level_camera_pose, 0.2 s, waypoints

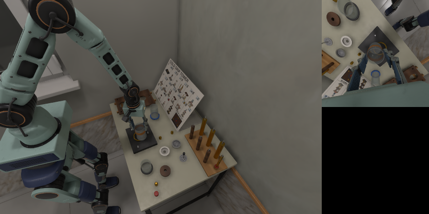R -149 722 506, 1 100 -1, -99 1 11, 58. Base. Camera 874, -3 74 67, 100 4 0
R463680377501600499401501511058 B500500500

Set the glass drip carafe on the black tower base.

R459682381500600500401500511048
